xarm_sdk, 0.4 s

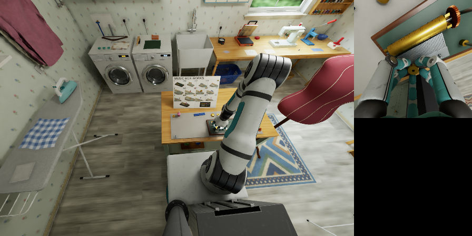R 430 -186 74, 0 0 -100, -99 -12 0, 30, tips 0 -22 146, 21 -7 147, 14 19 147, -14 18 147, -22 -7 147. Base. Camera 3 194 941, 53 -5 -84, -9 -100 1
arm.set_servo_cartesian([430.4, -186.5, 73.6, -179.8, -0.2, -83.3])
arm.set_gripper_position(161)
arm.move_thumb(0.0, -22.1, 146.5)
arm.move_index(21.1, -7.5, 147.0)
arm.move_middle(13.7, 19.3, 146.8)
arm.move_ring(-14.4, 18.1, 147.1)
arm.move_little(-21.9, -6.6, 147.2)
base.move(0.0, 0.0, 0.0)

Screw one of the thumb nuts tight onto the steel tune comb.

arm.set_servo_cartesian([430.0, -186.9, 73.4, -180.1, -0.2, -34.2])
arm.set_gripper_position(158)
arm.move_thumb(0.0, -22.2, 146.5)
arm.move_index(21.7, -7.1, 147.0)
arm.move_middle(13.4, 18.0, 146.8)
arm.move_ring(-13.4, 18.3, 147.1)
arm.move_little(-22.1, -6.6, 147.2)
base.move(0.0, 0.2, 0.0)
